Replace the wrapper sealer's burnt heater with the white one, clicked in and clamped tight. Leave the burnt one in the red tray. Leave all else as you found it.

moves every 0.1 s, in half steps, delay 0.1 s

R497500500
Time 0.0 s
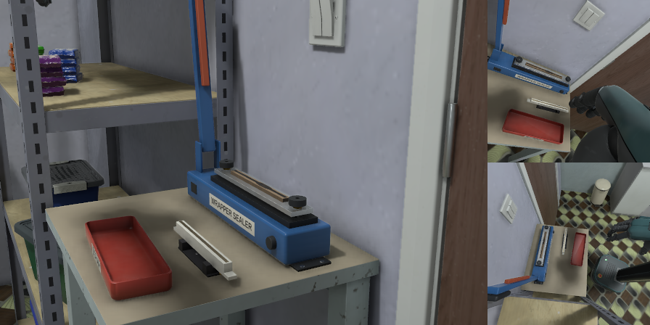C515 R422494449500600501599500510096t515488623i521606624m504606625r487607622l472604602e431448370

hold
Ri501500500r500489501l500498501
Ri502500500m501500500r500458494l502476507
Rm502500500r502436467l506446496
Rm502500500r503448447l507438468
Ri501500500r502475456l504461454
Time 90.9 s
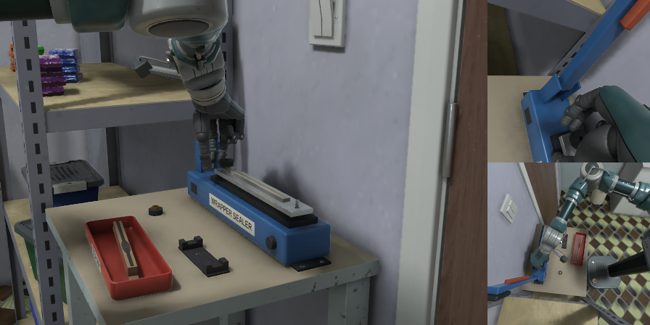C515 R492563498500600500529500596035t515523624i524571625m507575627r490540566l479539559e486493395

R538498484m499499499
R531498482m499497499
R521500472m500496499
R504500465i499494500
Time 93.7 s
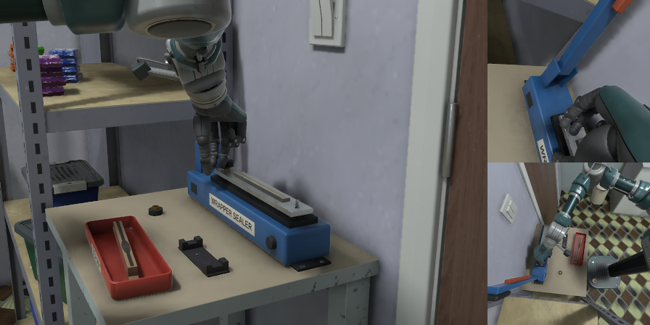C515 R489563492501600500530499595030t515523624i524570625m506565624r490540566l479539559e486492390

R511504534m501509502
R529504518m500508502
R537500502m500505501
R542498489
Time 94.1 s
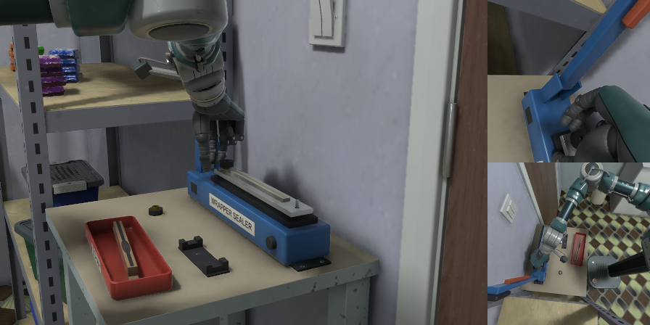C515 R492564498500600500529500596035t515523624i524571625m507574626r490540566l479539559e486494395

R542498483
R534498479m499497500
R526500471i499495500m499496500e503496478
R511500472i499494500m500496499
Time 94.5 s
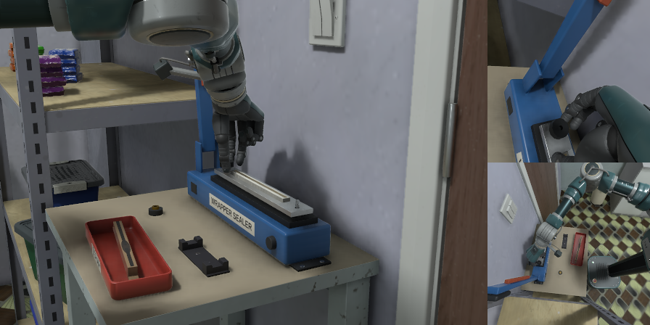C515 R499564496500600500530500596037t515523624i525576626m507575626r490540566l479539559e486494392

R501498484i499493499m500498499
Ri500497500
Ri500501500
hold
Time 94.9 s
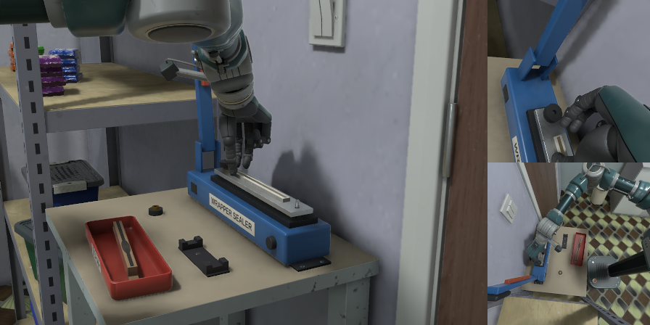C515 R501564492500600500530500595032t515523624i524569625m506571625r490540566l479539559e487493389

hold
R482500486
R468500477
R458498484
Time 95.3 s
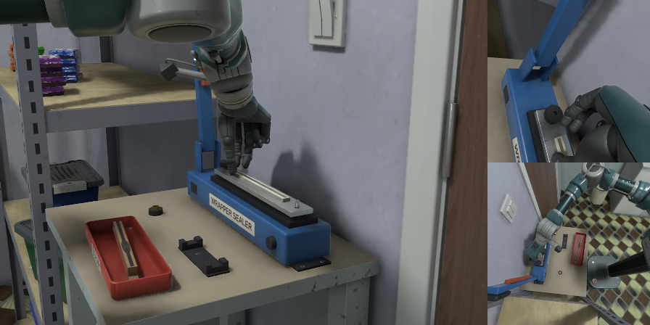C515 R501564491500600500530500595033t515523624i523571625m506571625r490540566l479539560e487493388

R451498502
R449500516
R453502520i502503501m500498500
R461502532i501501500
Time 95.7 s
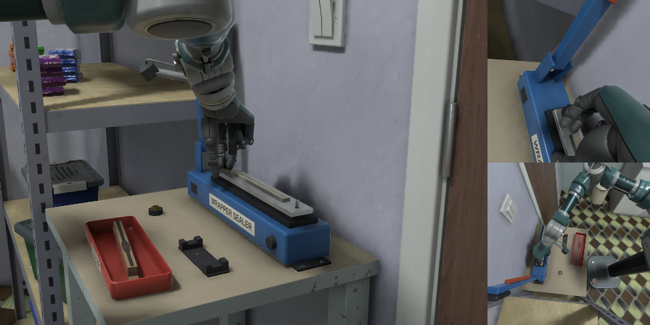C515 R492563490501600500531500595031t515523624i523570625m505567624r490540566l479539559e487492388

R476504541m501506502
R500504540m501508503
R522502529m501508503
R534498509m500505501
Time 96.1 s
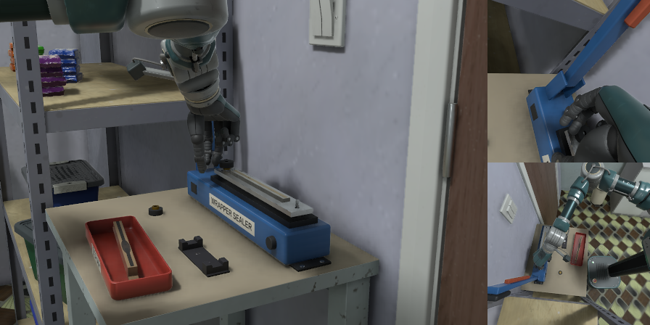C515 R489564497500600500530500595033t515523624i524571625m507571626r490540566l479539560e486493395

R540498493
R542498486
R540500483m500497499
R532500476i498497500m500497500
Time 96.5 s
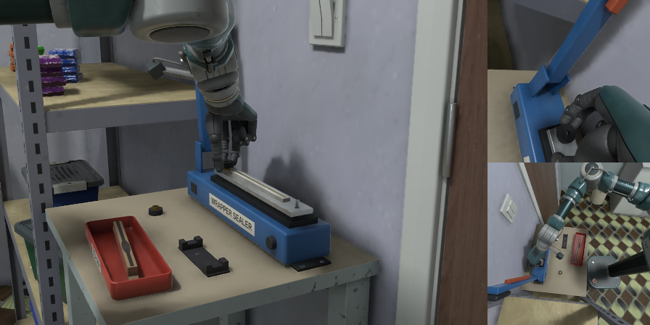C515 R497564497500600500529500596037t515523624i525575626m507575626r490540566l479539560e486494393

R518500467i498494499m500497499
R491498464i498494499
R470498470i499496499
R458498487i500499500m500499500
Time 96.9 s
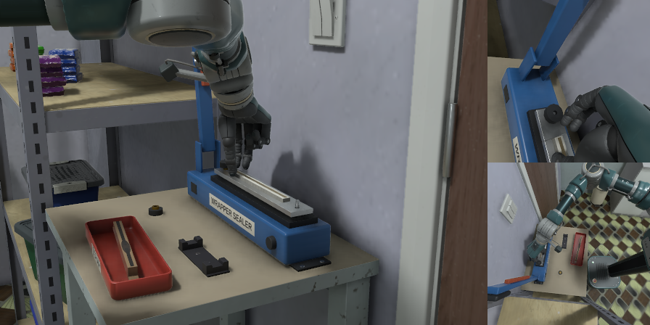C515 R501564490500600500530500595034t515523624i523571625m507572625r490540566l479539560e487494388

R452500503
R448502514
R450500520i501503501e498494524
R455502534e496496538
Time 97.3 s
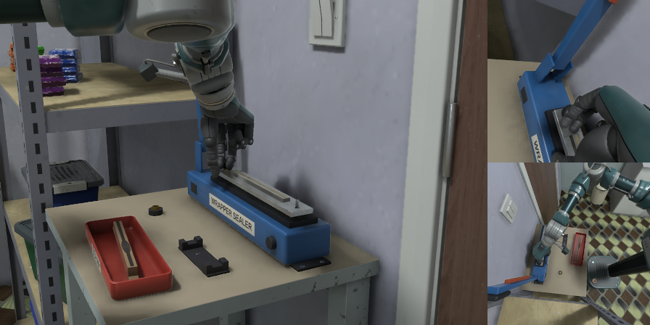C515 R493563489501600500531500595031t515523624i523569625m506568624r490540566l479539560e487493386

R474504542m501505502
R505504536
R525498524
R526498511m499500500
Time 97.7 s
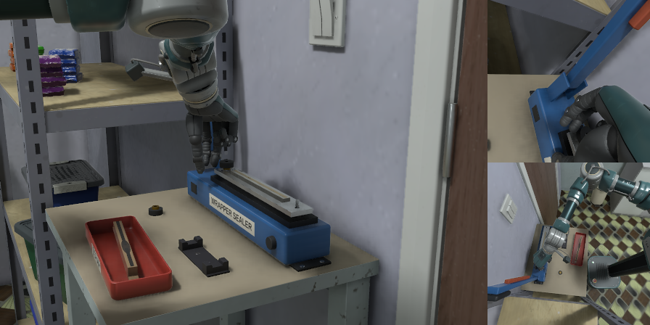C515 R488564497500600500530500595033t515523624i524571626m507571626r490540566l479539560e486492394

R515498504
R514500505m499498499
R519502508t500503500i500496500
R521504504500496500500t500505500i500494500m500498499
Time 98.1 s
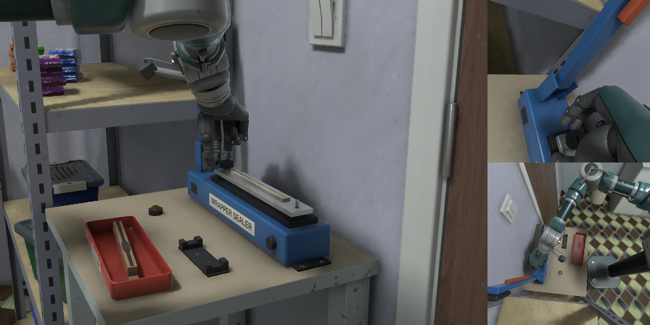C515 R492564499500600500530500596034t515523624i524571626m506573626r490540566l479539559e486493396

R517502502500490500500t500505500i500494500m500499500
R507500500t500505500i500496500
Rt500506499i500496499m500497500
R497500500t501518494i499490497m500491497r500500498l500500498
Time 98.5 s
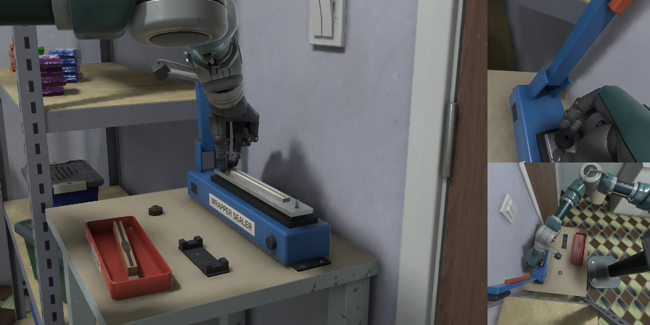C515 R496565499500600500525500597024t515529624i524565626m506571625r490540566l479539560e486495396

Rt502523492i498487496m500488496r500500497
Rt502515495i498491497m500494498l501500497
Rt502517494i498489496m500494498r500500497
Rt502519493i498488496r500500497l501501498
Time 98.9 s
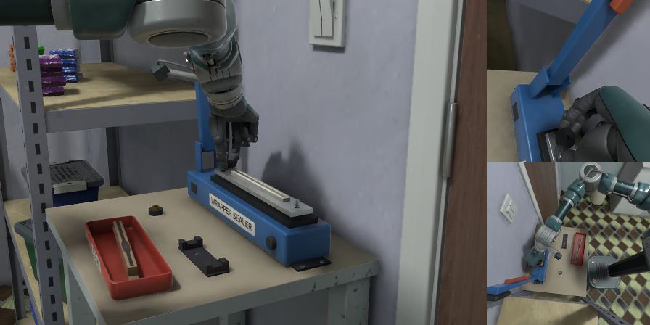C515 R496565499500600500526500597018t516532624i524564625m506565624r490540563l479539557e486495396

Rt502523491i498486495m499492497r500500497l500500498
Rt502526489i498485494m499491496r500500497l500500498
Rt503529487i497483493m499489495r500500497l500500498
R498498501500504500500t503528487i497484494l500501498
R498498501500526500500t503530486i497481493m500487495r500501498l500501498
R498498501499550498500i497481494r500501498l500501498
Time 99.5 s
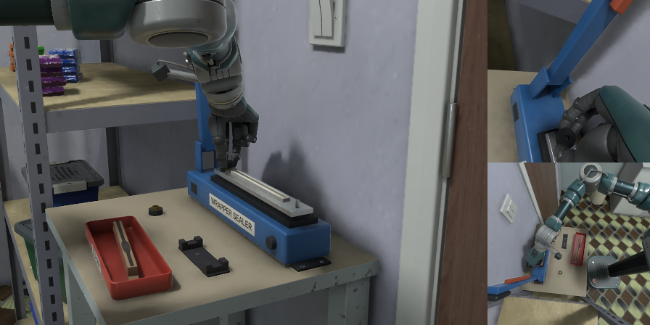C515 R496565499500600500526500596016t516533623i524563625m505565623r490540559l479540553e486495396

R498498501500564497500
R500498500500568497500t505527489i496484495m500488496r500501499l500501499
R502498499499568498500t508528488i496485494m500487495l500501499
R502498499499568498500r499501499
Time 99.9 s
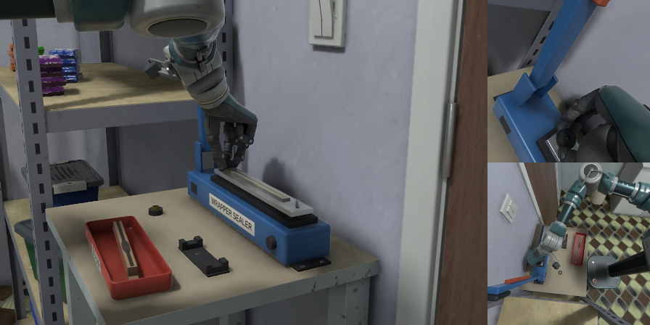C515 R496565499500600500566500575015t509533623i525560625m506566624r490541557l478541551e484492402

R503498498499570498500t512525490i496487495m499488495r499501499
R505498496499566498500t513523491i496489495r499502499
R499498498500494500500t515522492i496490496
hold
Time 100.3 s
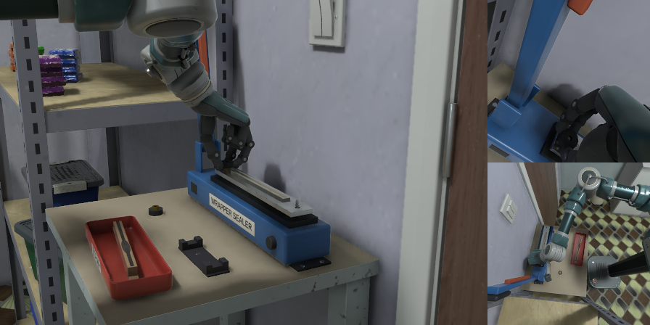C515 R495565500500600501590500544014t508534622i526558625m506567624r490542556l478542551e482493409

Rm500489496
R497500500i496487495
hold
R497500500500502500500t509526489i496485494m500488495
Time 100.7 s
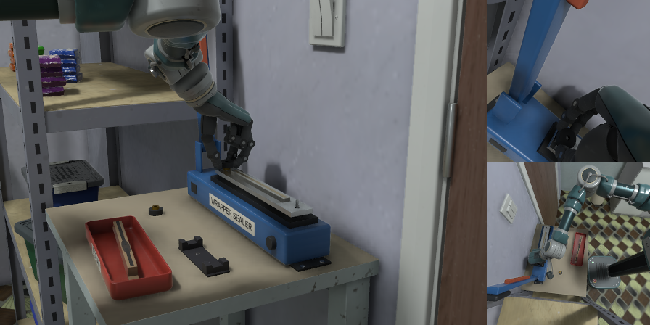C515 R495565500500600501583500556016t514533623i525561625m506566624r490543556l478542551e483493405

R497500500500520500500t509527488m500487494
R497500500500544500500t509528488i496484494
R497500500497540500500
R497500500497520500500t509529488
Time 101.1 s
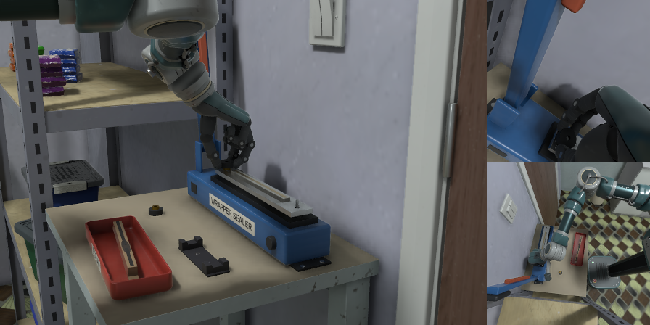C515 R495565500500600502592500540016t514533623i524561625m505566624r490543556l478542551e482493410

Rt510529487m500486494
Ri497483494
Rt509525490i497486495m500488495
Rt504511497i499494498m500495498
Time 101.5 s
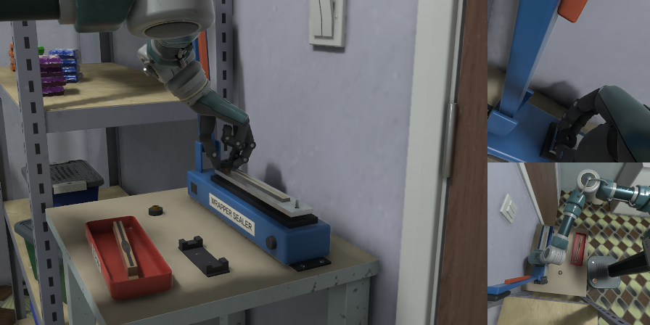C515 R495565500500600501593500536015t514533623i525561625m505566624r490543556l478542551e481493410

R497498500t499500500i499500500m500501500
Rt500499500i499501500m500501500
Rt500498500i499502500m500502500
Rt501498500i499503500m500502500
Rt501495500i500505500m500504500
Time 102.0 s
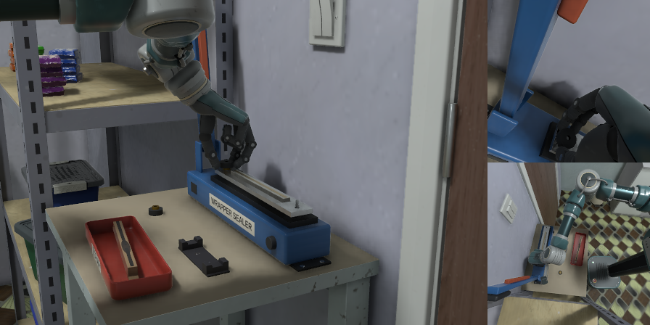C515 R495565500500600501593500536021t513530624i524564625m505569624r490543556l478542551e481493410

Rt501493500i499508499m501506500r500499502l500499501
Rt501494501i499508500m501504501r500498506l501498505
R497496500i499504500m501501501r500499504l500498504
R496480501500498500500i500500501m500498501r501497504l501498506
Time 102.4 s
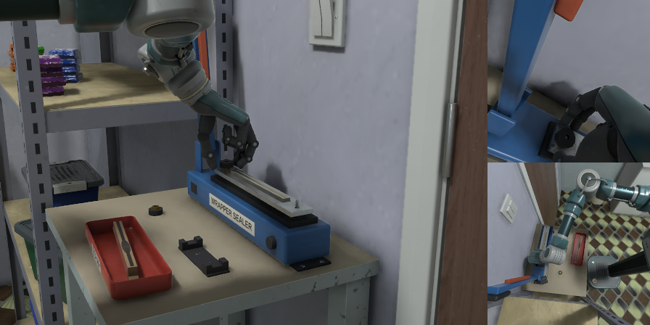C515 R496564499500600500593500536035t514523624i523573625m506574625r490541560l478540554e481493410

R487464500500494500500t501499500i500498500m500497500r500499505
R460468493500484500500m500498500l501499504
R429486486500472500500
R408506481500466500500r500500502l500500501
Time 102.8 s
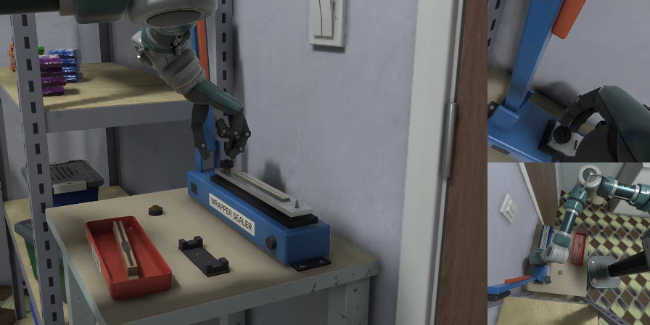C515 R488559498500600500589500545033t515523624i523571625m506571625r490540565l479539559e482489407

R402520479500464500500r500500501
R404534482500464500500
R415542484499466498500
R436548488498470501500
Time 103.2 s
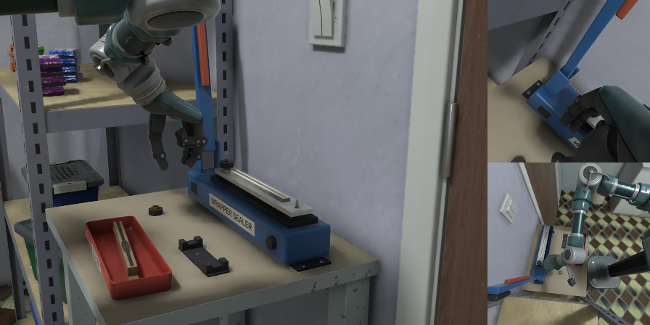C515 R470565494500600500575499566033t515523624i523571625m506571625r490540566l478539559e483491405

R456548491498476501500
R475544494500484500500
R489534498500490500500
R496520501500494500500
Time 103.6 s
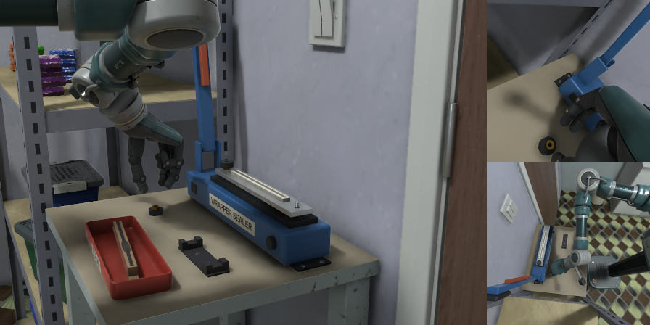C515 R464574493500600500566500575033t515523624i523571625m506571625r490540566l478539559e483495405

hold
hold
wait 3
R497498502
hold
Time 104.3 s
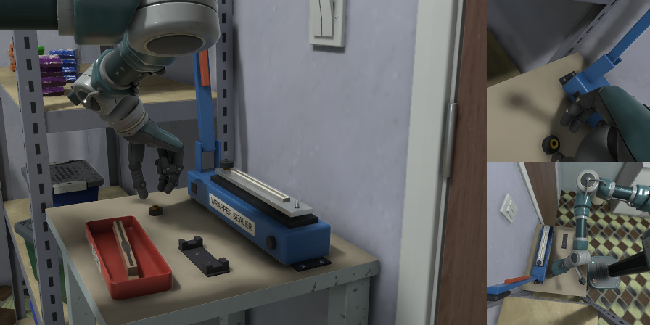C515 R464575493500600500565500576033t515523624i523571625m506571625r490540566l478539559e483497405

hold
R498500501
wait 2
Rt500496501i500506501m500496498
Rt500486502i498517502m499483487
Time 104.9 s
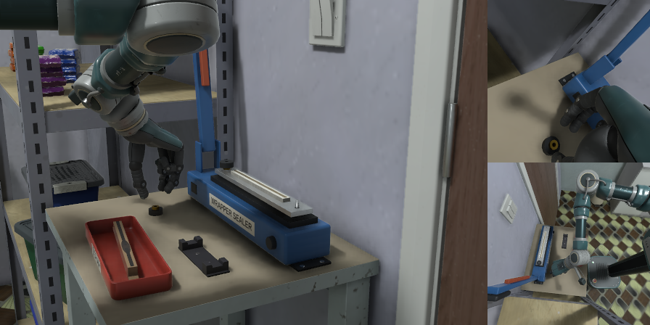C515 R464575493500600500565500576034t515522624i523572625m506570625r490540566l478539559e483497405

Rt500474501i495528501m499474468
Rt500471498i493528497m500478458
Rt500478497i493518496m501489467
Ri496507497m501497483
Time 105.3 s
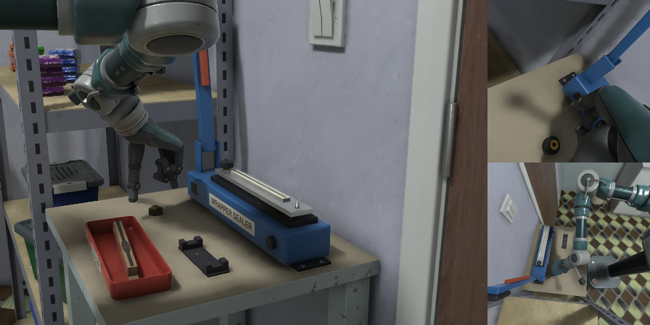C515 R464575493500600500565500576062t515495625i518600626m505544587r490540566l478539559e483497405

Rm501499494
Rm500501496
Rt500504501i500499500m500501497
R497500500502500503500t500509502i500488502
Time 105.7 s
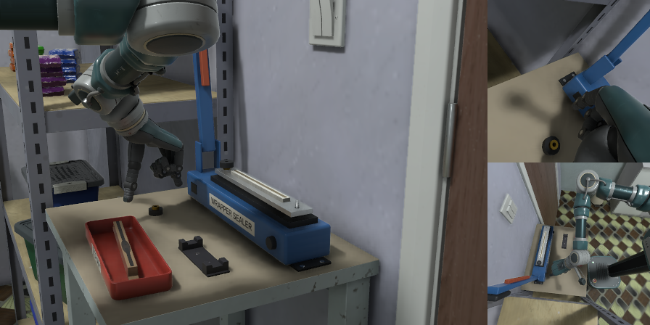C515 R464575493500600500565500576071t515488623i515605623m506543576r490540566l478539559e483497405

R499500498507500510500t500514501i500483502m500500499
R500502497511500514500t500514500i500484501
R500502497514500515500t500511500i500488500
R500502500514500515500t500511500i500488500
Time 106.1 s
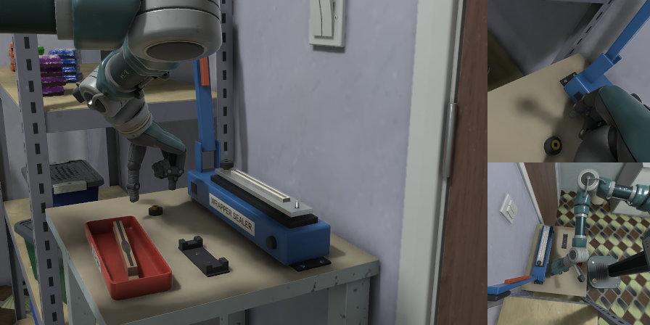C515 R464576493492599506565500576045t515505624i515586625m506543575r490540566l478539559e485499400

R500502500514502515500t500513500i500488500
R499504498512502516500t500512500i500494500
R500504497514500515500t500509500i500495500
R500502497514500515500t500502500i500494500m500500499
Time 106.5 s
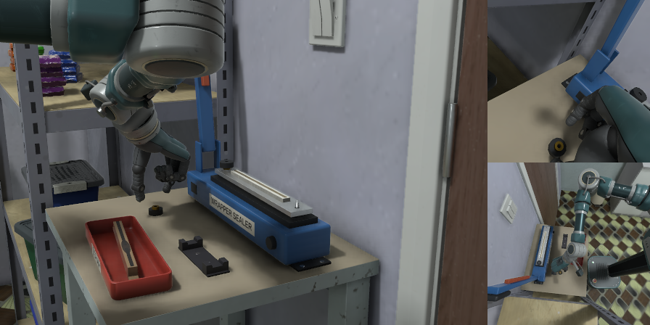C515 R464576493481597516565500576026t515518624i515576625m506543574r490540566l478539559e486503393

R500502497514500515500t501512498i502482497m500500497r500501498l501501498
R499502498512500516500t500501500i500499500m500501500r500500501l501500500
R499504498512500516500m500500501r500500501
R500504500514500515500l500500501
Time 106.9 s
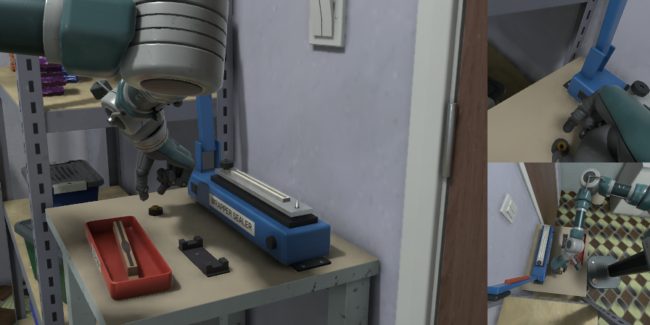C515 R464577493471593524565501576019t515522624i516570625m506544574r490540566l479539559e486506387

R502504499514500515500t500498500
R500504497512500513500e500508477
R499504498512500513500
R499504498514500515500
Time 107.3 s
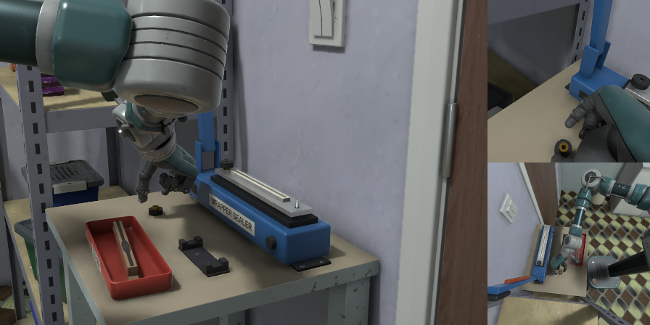C515 R465578493462587532565500576023t515520624i515573625m506543574r490540566l479539559e486509383

R499504498512500516500
R500502497512500516500
R499504498514500515500
R500502500510500510500
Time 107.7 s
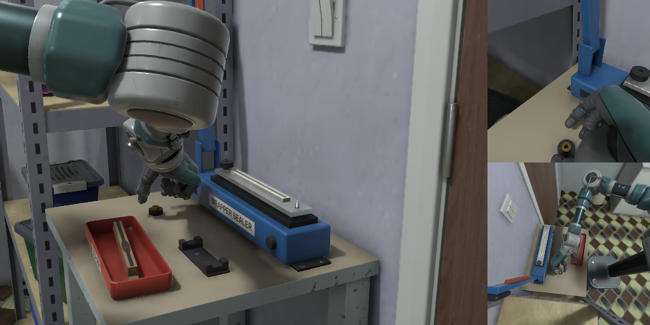C515 R465578493454580539565500576023t515520624i515573625m506543574r490540566l479539559e486512379

hold
R497498502501500502500
R496500501
hold
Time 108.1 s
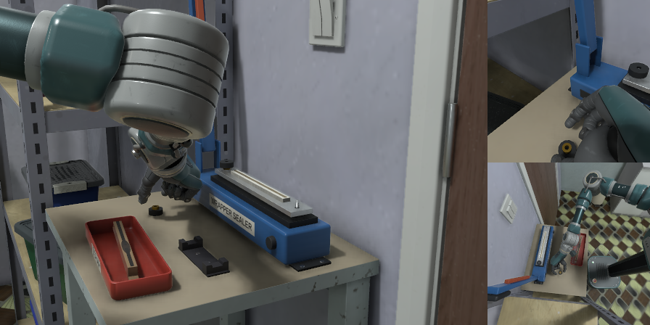C515 R465578493451576542565500576023t515520624i515573625m506543574r490540566l479539559e485514378

hold
R499508498502502499500
R501518494503504498500
R501524494
R500520497500502497500
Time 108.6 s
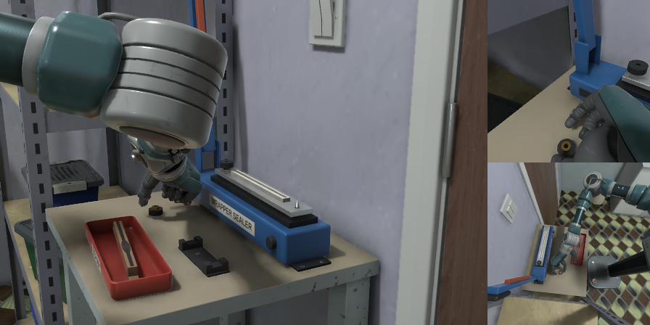C515 R465581492452576543566499575023t515520624i515573625m506543574r490540566l479539559e484518376

R498516501
R496516501
R496510501
hold
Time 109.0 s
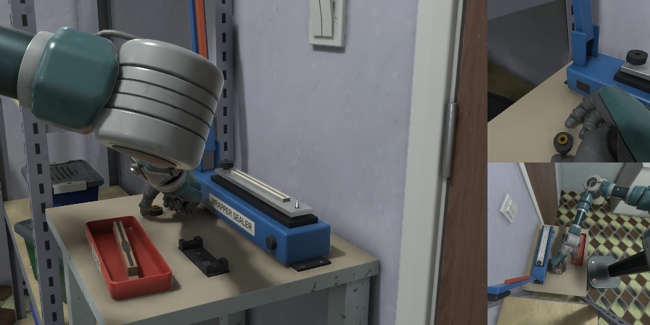C515 R465584492453577543566498575023t515520624i515573625m506543574r490540566l479539559e484520376

Rt500501500i500499500
Rt500506500i500494500
Rt500508500i500492500
Rt499505499i500496499m500500499r500500499l500500499
Rt499507498i500493498m500500497r500500497l500500497
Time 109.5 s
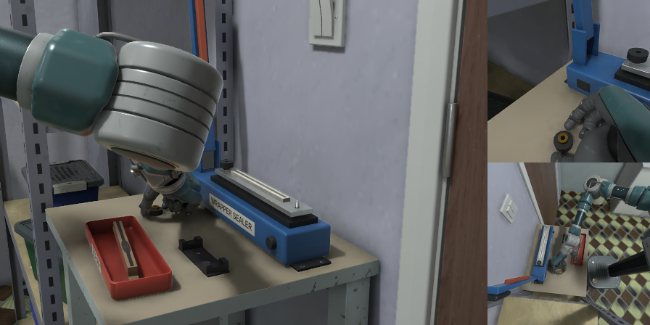C515 R465584492453577543566498575014t517526624i516567626m506543574r490540566l479539559e484520376

Rt499506499l501500497
Rt499503500i500497500m500500497r500500497
Ri500499500m500500497r500500497l500501498
Rm500500497r500501498
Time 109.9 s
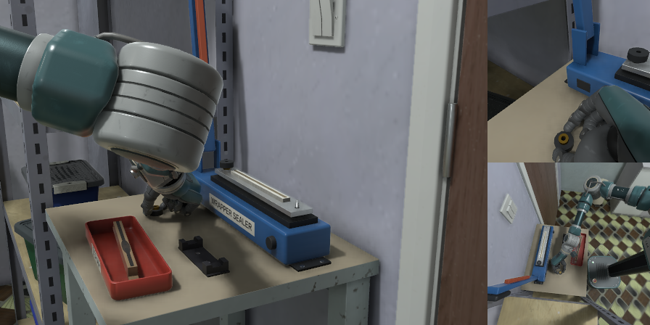C515 R465584492453577543566498575011t516528624i515565625m506543571r490540563l479539556e484520376

Rt499503500i500497500r500501498
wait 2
R498500501t499504499i501495499
R498498501t499505499
R497490502496500495500t499504499
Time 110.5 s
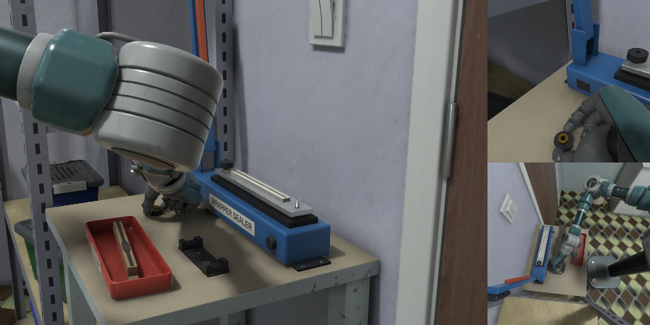C515 R466584492453577543566498575011t516528624i515565625m506543568r490541561l478540555e484520376

R495478504492500489500
R492476503486496481500
R488486501479492476500
R486494501477488470500
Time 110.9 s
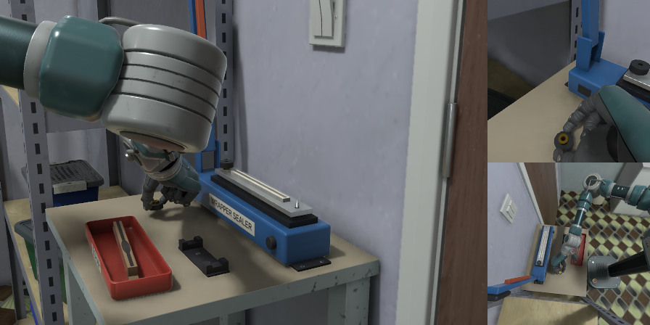C515 R465581492461585535564498577011t515528624i516565625m506543568r490541561l478540555e485514380

R484496502477486470500
R486496501477484470500
R486496501478486467500
R483498500478486467500e498460554
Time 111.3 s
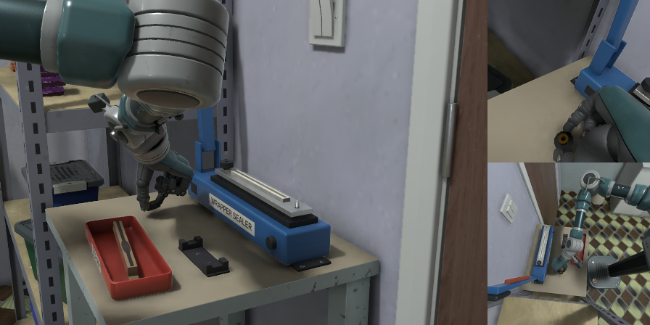C515 R463581492476595519557498582011t515528624i516565625m506543568r490541561l478540555e486508387

R483498500480486467500
R484498499480486467500t501504499
R483500498482486466500
R483500500482484466500
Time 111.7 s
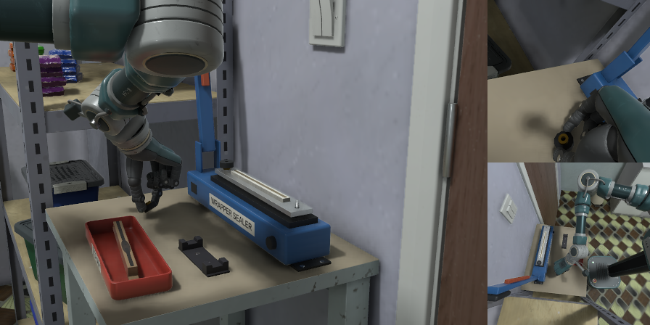C515 R461581491498600504548498588011t515528624i516565625m506543568r490541561l478540555e485502397

R483500500484484465500
R483500500484486465500
R482500499485486464500
R482502496486486465500
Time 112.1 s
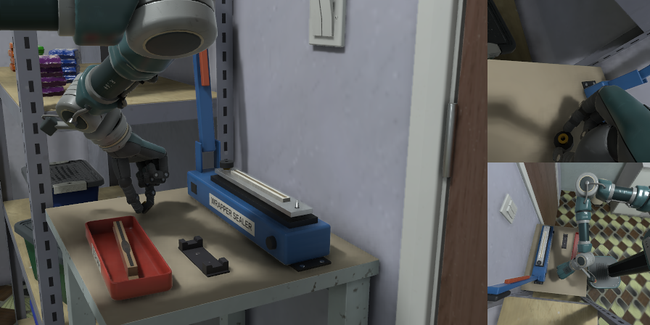C515 R459581490526596492537498593011t516528624i516565625m506543568r490541561l478540555e481497411

R483502498488486464500
R486504498488490464500
R488504501488494464500
R491504502488498464500
